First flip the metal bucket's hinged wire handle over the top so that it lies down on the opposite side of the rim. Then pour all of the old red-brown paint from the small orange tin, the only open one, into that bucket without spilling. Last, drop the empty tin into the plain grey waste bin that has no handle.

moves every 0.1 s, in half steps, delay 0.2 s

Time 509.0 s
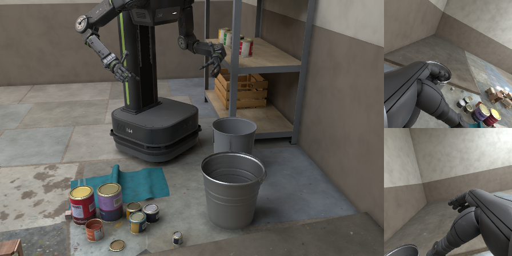C525 R435617636581545462478463410080t513490603i518589604m503590605r489590602l476588586e364575725 L518628709425540447441497581081t513510603i518411604m503411605r489410602l476412586e491609809

hold
R512502491500496500500 L498498510497498501500
R532506477497488501500 L496496524495498502500
R560512458497478503500t500504501i500498501m500499500r500499500l500499500 L489490543490494505500
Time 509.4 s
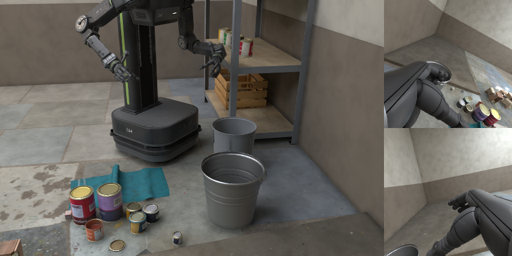C525 R435617636581545462478463410080t513490603i518589604m503590605r489590602l476588586e364575725 L518628709425540447441497581081t513510603i518411604m503411605r489410602l476412586e491609809

R586516438495468502500t500509502i500496501m500498500r500498500l500499501 L485486560485492507500
R606518424494460504500t500503501i500498501m500499500 L481482576482490508500
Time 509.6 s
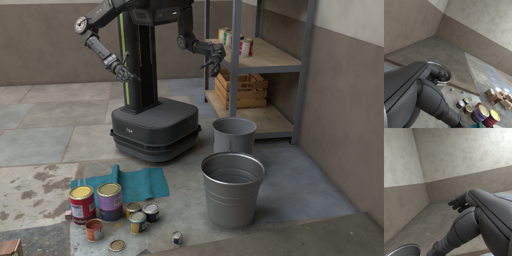C525 R441618633583545467484461409080t513490604i518589604m503589605r489590602l476587586e364578719 L517627713426538445440498580081t513510603i518411604m503411605r489410602l476412586e489608812

R620516416494456506500t500499500i500499500m500497500r500498500l500499501 L478478590477488511500
R627510414492454510500m500498500 L477474600474488512500
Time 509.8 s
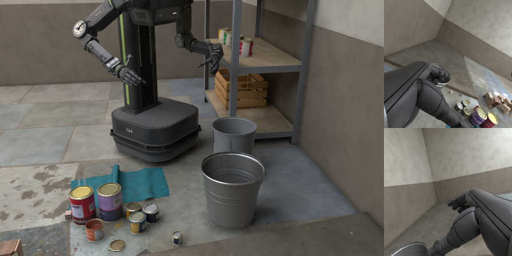C525 R450620626586545476496460409079t513496605i518586605m503588605r489588602l476587586e365581704 L516626719427533441437501578081t513510603i518411604m503411605r489410602l476412586e484606818

R631500415493454512500t500499500i500499500m500499500l500501500 L479470605474486514500
R631484420492456516500t500501500m500498500r500498500l500499501 L482466604475486516500
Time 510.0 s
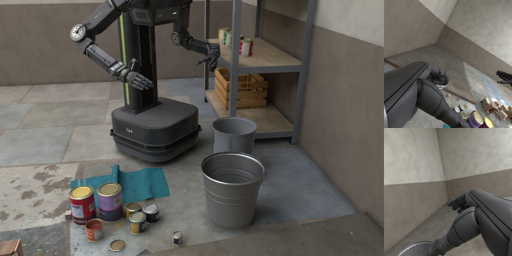C525 R459621621588546485506458409080t513493604i518586605m503587605r490587602l476586587e366582695 L514624725428528437435504576081t513510603i518411604m503411605r489410602l476412586e480605821

R633466427490458522500i500498500m500499500r500499500 L482460602474486518500
R630444441486462527500r500497500l500498501 L486452599475488521500
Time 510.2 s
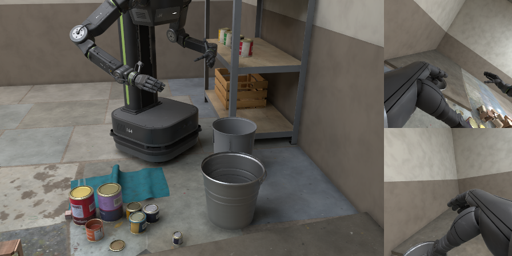C525 R474621612587549499524456413080t513493604i518585605m503586605r490587602l476586587e375578668 L512620737430518430430507571081t513510603i518411604m503411605r489410602l476412586e470598828

R627424454485468531500t500509502i500494501m500498500r500496500l500497501 L491442595477488523500
R622408474480476533500t500501500i500498500m500497500r500498500l500499500 L503432586478488526500e458454534
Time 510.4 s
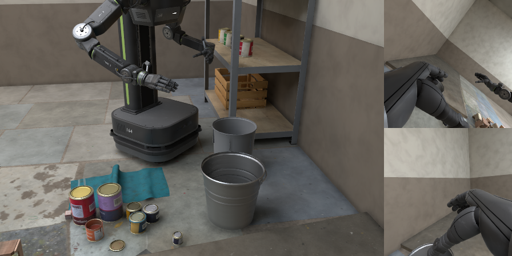C525 R486617606583555508538455419078t513493604i518584605m503586605r490585602l476585587e383573654 L510616746433509426427508568081t513510603i518411604m503411605r489410602l476412586e464594832

R618396492475482534500t500501500i500498500m500496500r500498500l500499500 L510426578478488530500e467456533
R617392511471488532500t500500499i500499500m500496500r500498500l500498501 L520420567480488533500e476460530
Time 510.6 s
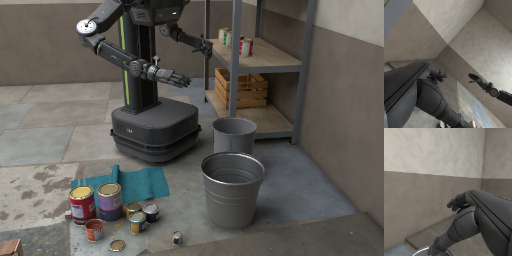C525 R495612604578562512547455424073t512497605i518582606m503585605r490583602l477583588e387571649 L510611752435501424424507565081t513510603i518411604m503411605r489410602l476412586e461592833

R619392524466492530500m500497500r500497500e588532479 L529414555481490536500
R620400539461500526500t500502499i500497500m500497500r500496500l500497502e607552492 L538410541482492538500
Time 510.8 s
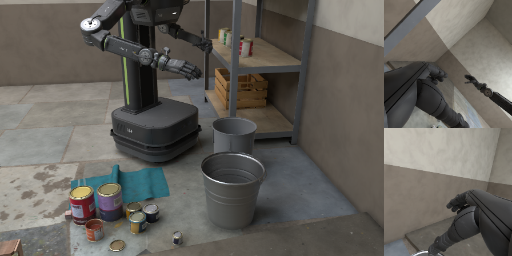C525 R508601603569572509557455432071t513497605i518581605m503582605r490582602l476583588e396569643 L512602760439488421421503561081t513510603i518411604m503411605r489410602l476412586e457586838

R621406552454508522500t500502500i500499500m500499500r500496500l500497502e626562505 L544408531484492539500e494486511
R618420568448516515500t500514501i500493500m500495500e638572524 L543414522486492538500e492496499
